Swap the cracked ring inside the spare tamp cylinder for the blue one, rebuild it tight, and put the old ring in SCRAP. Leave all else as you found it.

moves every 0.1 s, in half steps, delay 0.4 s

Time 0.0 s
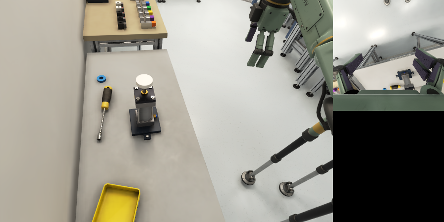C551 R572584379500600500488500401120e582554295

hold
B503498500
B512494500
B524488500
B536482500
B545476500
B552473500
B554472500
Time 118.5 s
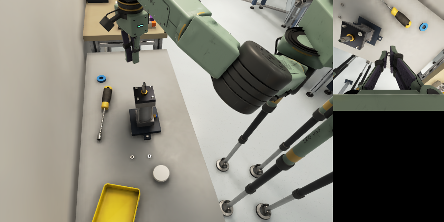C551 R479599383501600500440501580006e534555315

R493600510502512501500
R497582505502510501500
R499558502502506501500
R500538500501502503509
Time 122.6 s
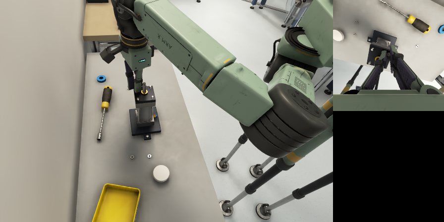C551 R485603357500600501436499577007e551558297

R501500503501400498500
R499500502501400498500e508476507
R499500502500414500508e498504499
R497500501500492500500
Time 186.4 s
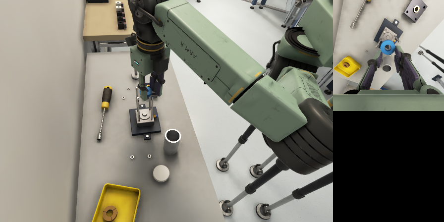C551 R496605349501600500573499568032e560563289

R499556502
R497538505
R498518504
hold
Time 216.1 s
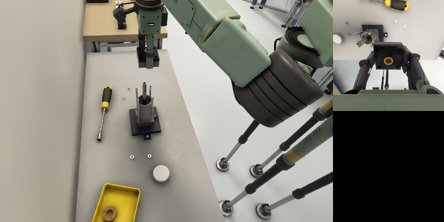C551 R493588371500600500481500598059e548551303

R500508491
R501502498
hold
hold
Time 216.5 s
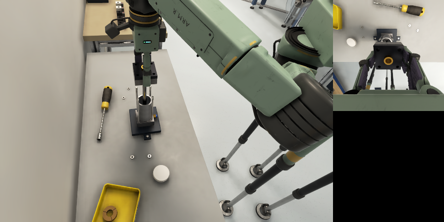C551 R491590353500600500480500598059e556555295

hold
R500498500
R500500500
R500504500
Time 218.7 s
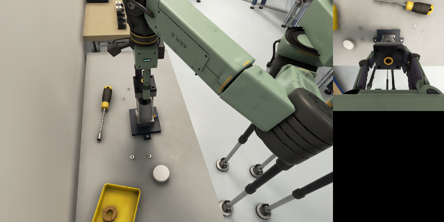C551 R492600353500600500480500598059e556559293

R502508501e497514496
R502508501e502506496
R500508500
R500508500
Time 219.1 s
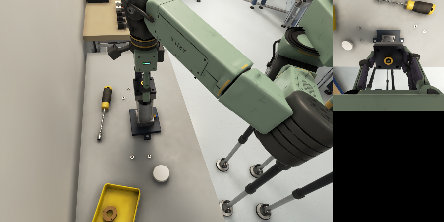C551 R491602353500600500480500598059e556561292

R500508500
R500508500
R500508500
R500508500
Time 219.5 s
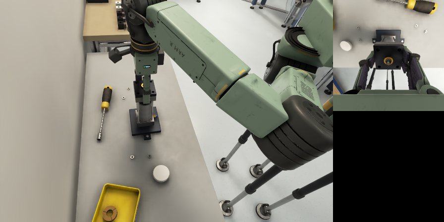C551 R492604353500600500480500598059e556563292

R500508500
R501508498
R501508498
R502508501
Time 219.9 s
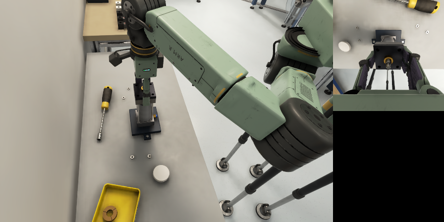C551 R491607353500600500480500598059e556564292

R502508501
hold
R500498500
hold
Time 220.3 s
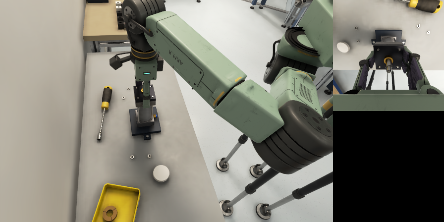C551 R491609353500600500480500598059e556564291

hold
R500500500500500500515
hold
hold
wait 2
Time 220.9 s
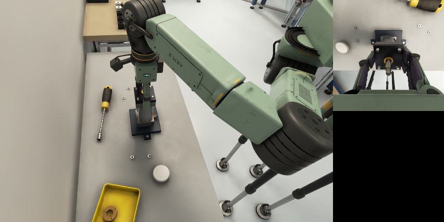C551 R492610353500600500480500598059e556565291

hold
hold
hold
R500476500
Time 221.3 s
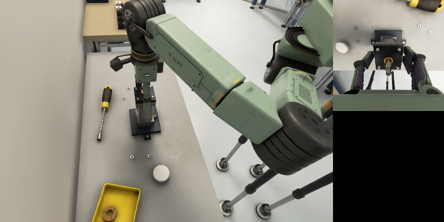C551 R492610353500600500480500598074e556565291

R500448500
R500424500
R500414500500500500460
R499430502500498500460
R496454507500498500460
R485472528500494500460
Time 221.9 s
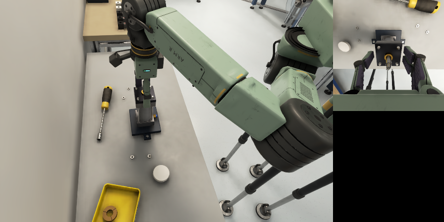C551 R492603353500600500480500598074e556560293

R474484552500490500460
R463492580500490500462
R454502598500490500500
R452520597500490500500
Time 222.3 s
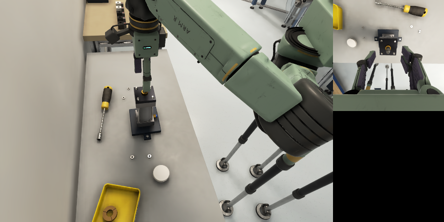C551 R491589354500600500479500598058e554554297

R456540590500490500500
R464566576499488502500
R470592563501488503500e453540532
R477610547502490501500
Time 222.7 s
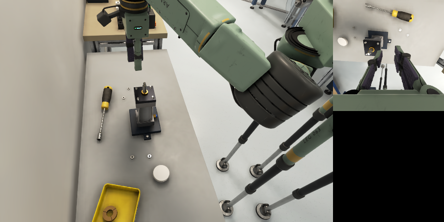C551 R482588372500600500472500596022e540550310

R485620533502490501500
R491618520501490503500
R494608511501490503500
R497582505502490501500
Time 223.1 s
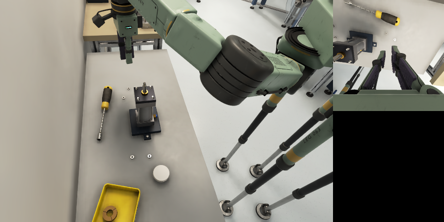C551 R475601386501600499464501593015e532554318

R501558503502490501500
R500526500
R501508498500498500500
hold
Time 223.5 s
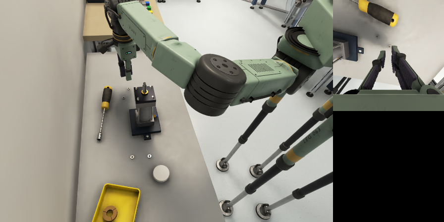C551 R473628391500600500456500590015e526567319

hold
R500514500
R500528500
R500532500
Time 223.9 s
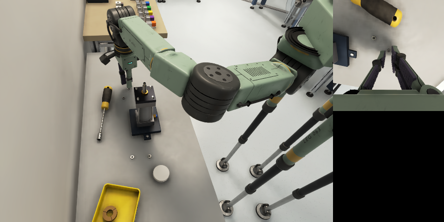C551 R473633391500600500453500588015e526568319

R500524500
R502514501
hold
hold
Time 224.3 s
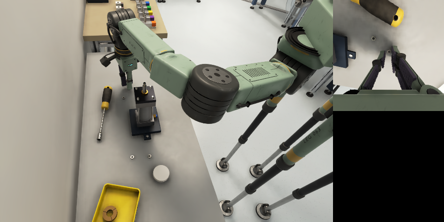C551 R473636391500600500453500588015e526570318

R500500500500502500491
hold
hold
hold
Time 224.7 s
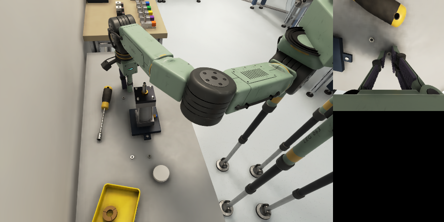C551 R473640391500600500453500588015e525571318

hold
R500500500500500500497
hold
hold
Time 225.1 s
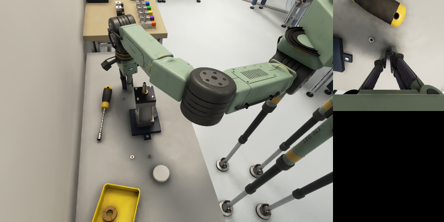C551 R473640392500600500454500589007e525571318

R500474500500502500500
R501446498500504500500
R503416495500510500500
R506394489500514500500
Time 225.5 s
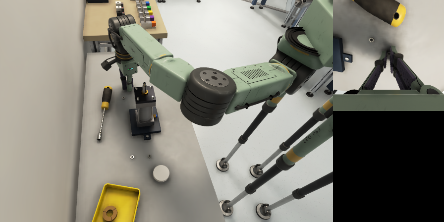C551 R473640392500600500454500589007e525571318

R511384483500514500500
R517384473500514500500e526456489
R526390460500516500500e535462478
R536396447500516500500
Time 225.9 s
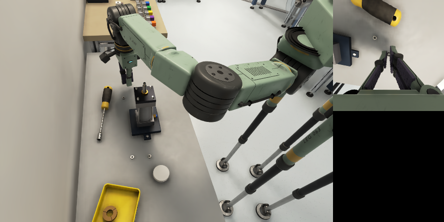C551 R473626391500600500459500591006e528563318

R548414433499514497500
R555434419499514497500
R558458413498516499500
R559478416498516499500
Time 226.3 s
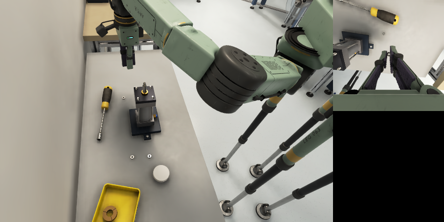C551 R478601384499600500470499595006e536554313

R545500433499516497500
R528518456501514498500
R514538478499510497500
R507552492
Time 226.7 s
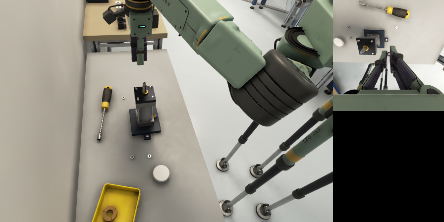C551 R489589369499600500479500598006e547551304

R500550500
R500538500
R500522500
hold
